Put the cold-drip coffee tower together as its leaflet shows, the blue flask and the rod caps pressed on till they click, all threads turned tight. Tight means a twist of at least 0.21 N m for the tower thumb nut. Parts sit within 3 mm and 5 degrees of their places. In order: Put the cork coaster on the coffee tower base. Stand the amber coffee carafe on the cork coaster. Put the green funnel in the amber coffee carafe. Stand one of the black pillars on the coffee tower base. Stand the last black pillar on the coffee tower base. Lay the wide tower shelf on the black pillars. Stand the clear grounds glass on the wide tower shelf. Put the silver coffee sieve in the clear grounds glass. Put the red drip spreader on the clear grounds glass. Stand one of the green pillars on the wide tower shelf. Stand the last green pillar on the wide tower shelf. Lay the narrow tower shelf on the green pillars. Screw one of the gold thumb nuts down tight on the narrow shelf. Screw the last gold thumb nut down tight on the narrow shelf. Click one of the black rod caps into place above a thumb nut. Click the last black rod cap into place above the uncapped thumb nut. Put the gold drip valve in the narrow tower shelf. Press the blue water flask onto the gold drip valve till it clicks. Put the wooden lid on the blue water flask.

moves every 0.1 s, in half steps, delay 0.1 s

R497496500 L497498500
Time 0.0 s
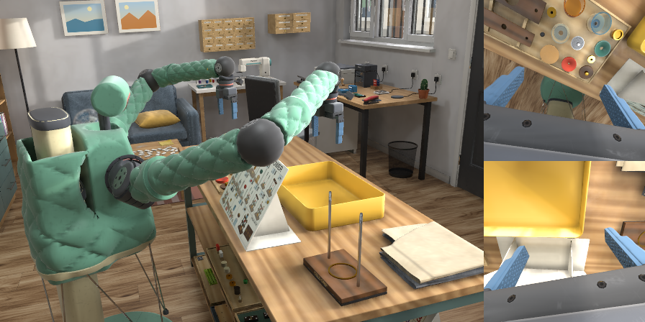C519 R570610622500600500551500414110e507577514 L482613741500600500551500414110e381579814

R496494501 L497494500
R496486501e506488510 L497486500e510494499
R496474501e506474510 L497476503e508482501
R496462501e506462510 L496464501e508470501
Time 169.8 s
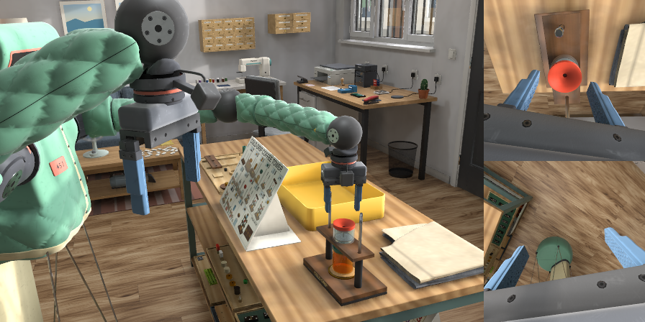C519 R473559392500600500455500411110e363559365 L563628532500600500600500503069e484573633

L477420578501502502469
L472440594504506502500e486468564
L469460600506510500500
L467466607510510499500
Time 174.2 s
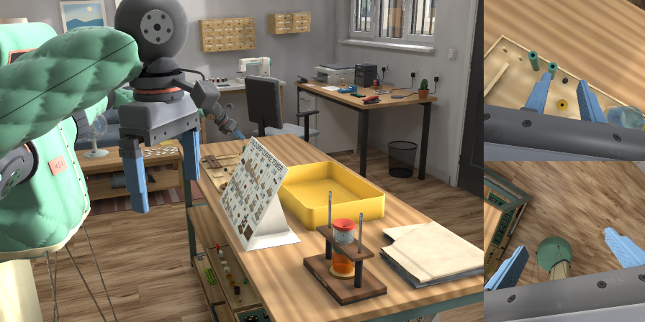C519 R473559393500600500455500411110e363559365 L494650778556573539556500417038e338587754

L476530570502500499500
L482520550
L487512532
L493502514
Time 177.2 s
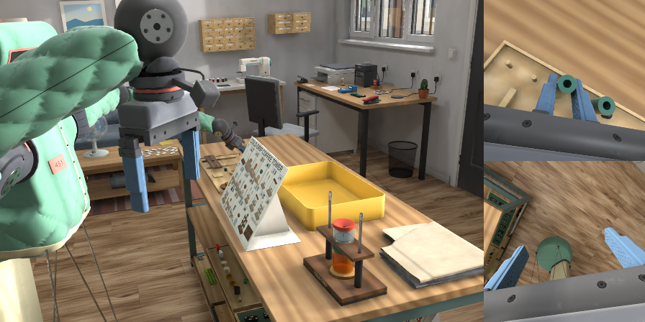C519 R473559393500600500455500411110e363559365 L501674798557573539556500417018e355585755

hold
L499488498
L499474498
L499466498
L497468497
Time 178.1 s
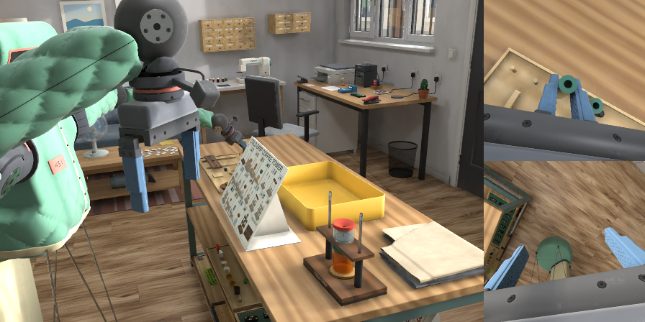C519 R473559393500600500455500411110e363559365 L501668797557573539556500417018e352585755

hold
L497496500
hold
hold
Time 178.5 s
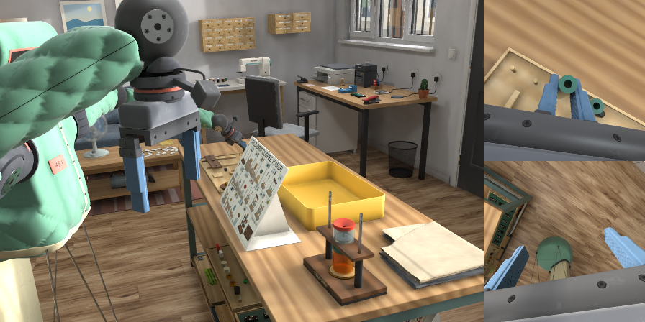C519 R473559393500600500455500411110e363559365 L501668798557573539556500417018e352585755

hold
L497468497
L499438493
L503414479e483504499
L507406462e489506499
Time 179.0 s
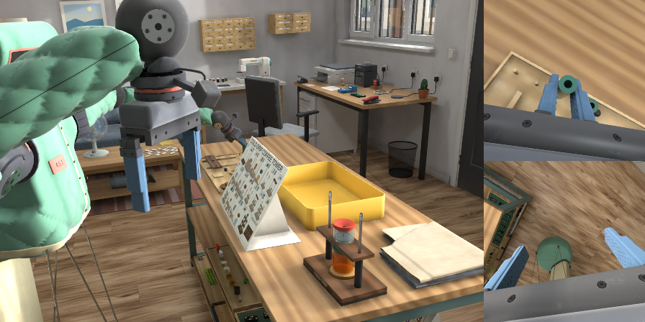C519 R473559393500600500455500411110e363559365 L501660796557573539556500417018e349585755

L515418435
L522440411
L525456397500502500500
L526462394499506498500
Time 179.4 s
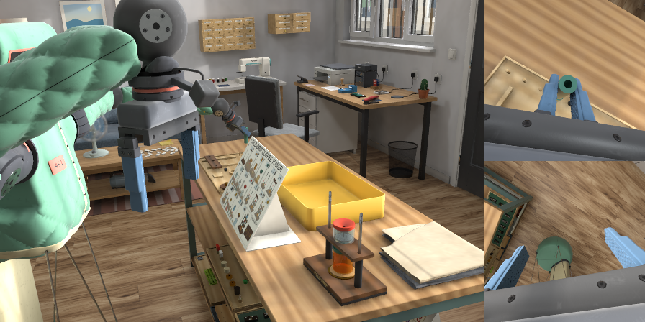C519 R473559393500600500455500411110e363559365 L505645781557573539556500417018e349585755

L526462394499506498500
L524462393500506500500
L523464397500506500500
L524464396500506500500
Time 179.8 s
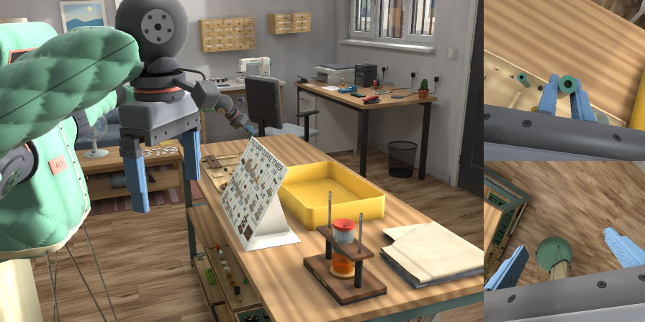C519 R473559393500600500455500411110e363559365 L510637758559572536553500415018e354584755

L526464394500506500500
L527464393500508500500
L525464397500508500500
L524464396500506500500
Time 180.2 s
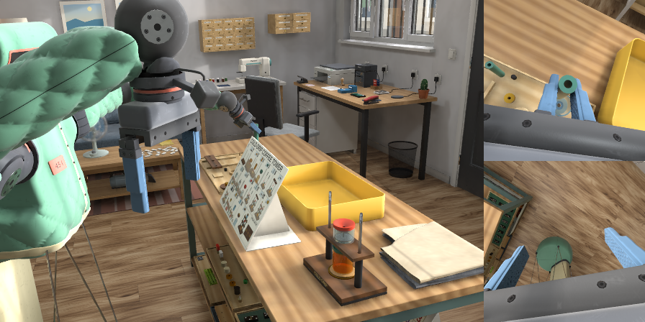C519 R473559393500600500455500411110e363559365 L516630736560572533548500412018e364582754

Re507496502 L523464394500506500500e568480490
L526466394500506500500
L526464389500506500500
L526472389498506501500
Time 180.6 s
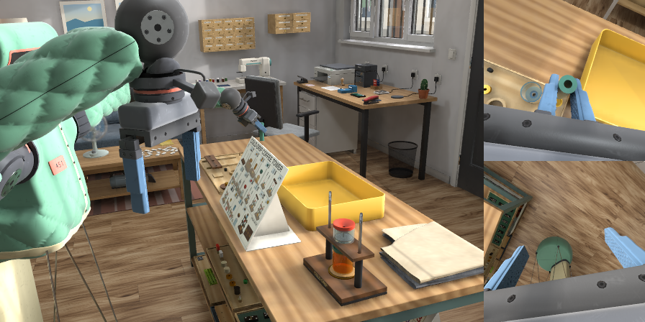C519 R473559393500600500455500411110e363560365 L522623713562572531544500410018e377578752

L526480391499508498500
L526482391500508500500e587476473
L524486393500506500500e586472472
L525484390500506500500e588472467
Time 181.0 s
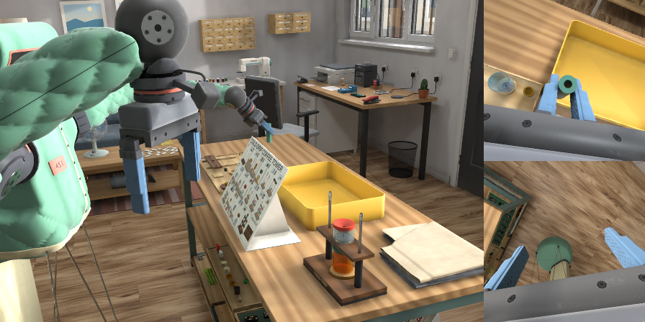C519 R473559393500600500455500411110e363560365 L528619689563573528540500408018e393573747

L525488390500508500500
L526486391500508500500
L526486391499506498500
L526486391499506498500
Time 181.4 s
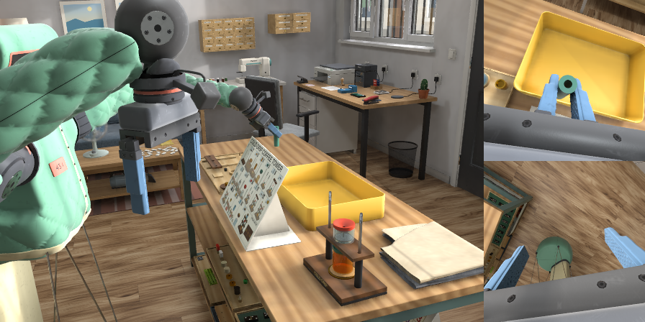C519 R473559392500600500455500411110e363560365 L534617665564572525535500406018e411569739

L524486393500508500500e593476442
L524488396498508501500e589476441
L524488393498506501500e591478434
L524488393500506500500
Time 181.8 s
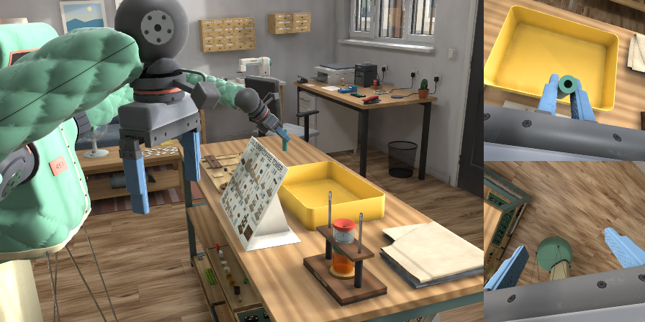C519 R473559392500600500455500411110e363560365 L540614641565573521531500405018e429564727

L526486391499508498500
L526486394499508498500
L524486396499506498500
L524486393500506500500e578484416
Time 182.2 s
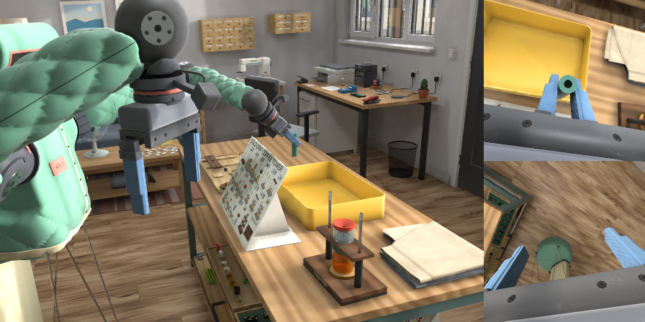C519 R473559392500600500455500411110e363560365 L546612617566573518526500403018e445561713

L526486391500508500500e576482410
L525484390499508498500
L524486393499506498500
L524486393500506500500
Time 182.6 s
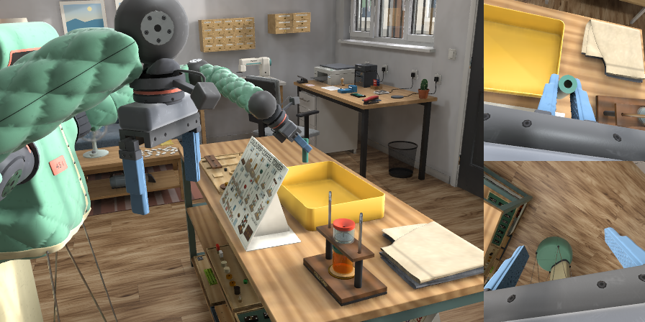C519 R473560392500600500455500411110e363560365 L552610593567573514521500402018e459558695

L524486393500508500500
L524486393499508498500
L523486394499506498500
L523486394500506500500
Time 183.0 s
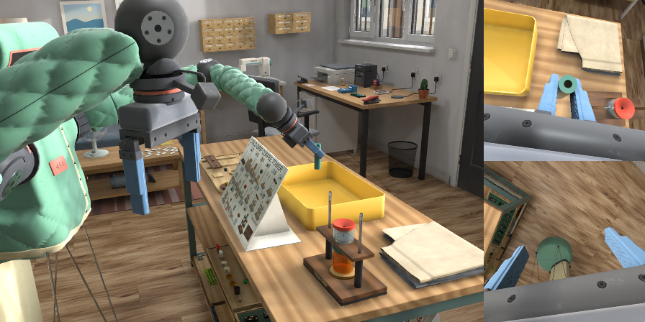C519 R473559392500600500455500411110e363560365 L558608570568573511516500401018e469556676

L525490390500508500500
L526494394499508498500
L524498396499506498500
L524498396499504498500
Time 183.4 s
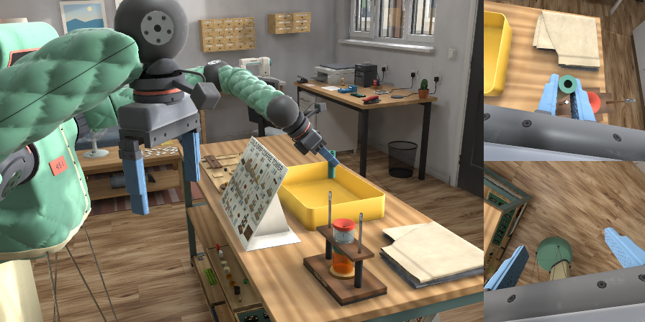C519 R473559392500600500455500411110e363560365 L565607546568573508512500401018e477556655

L523500394
L523502397500502497500
L522504402
L520506418
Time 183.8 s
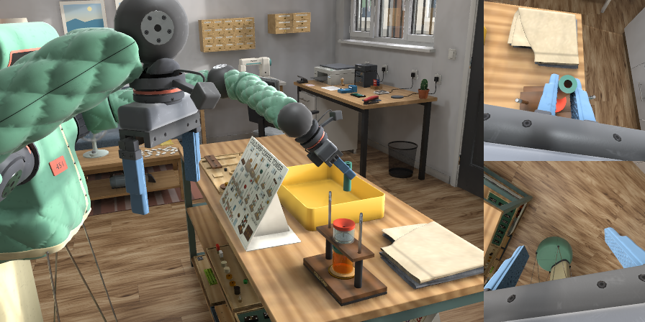C519 R473559392500600500455500411110e363560365 L570608522568573507510500400018e482558633

L514510439
L507512462
L504510480
L501510489
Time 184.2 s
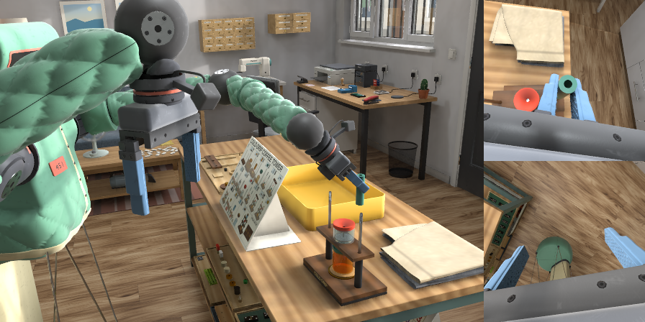C519 R473559392500600500455500411110e363559365 L573611510569572507510500400018e483560622

hold
L497500500
hold
hold
